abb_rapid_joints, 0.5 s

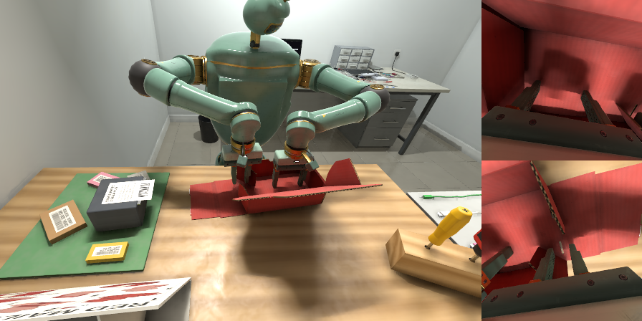R joints 117 22 -107 97 126 -90 92, 523 -73 39, -1 0 -100, 12 -99 0, 29. L joints 107 26 -99 100 119 -98 107, 521 88 15, 1 0 -100, 5 -100 0, 79. Torso joints 188. Base. Camera 1044 -144 498, -80 11 -59, 9 99 5
T_ROB_R: MoveAbsJ [116.8,21.9,-107.3,97.1,125.9,-90.3,92.3], vmax, fine, tool0;
T_ROB_R: g_MoveTo 29.2;
T_ROB_L: MoveAbsJ [106.6,26.0,-98.6,99.6,118.6,-98.1,106.8], vmax, fine, tool0;
T_ROB_L: g_MoveTo 78.8;
Set_torso [187.7];
Set_base [0.0,0.0,0.0];

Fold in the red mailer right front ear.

T_ROB_R: MoveAbsJ [118.3,19.7,-107.6,102.3,125.4,-88.5,98.7], vmax, fine, tool0;
T_ROB_R: g_MoveTo 29.5;
T_ROB_L: MoveAbsJ [105.7,25.3,-99.5,99.0,117.6,-98.1,106.8], vmax, fine, tool0;
T_ROB_L: g_MoveTo 80.1;
Set_torso [186.8];
Set_base [0.0,-0.1,0.0];
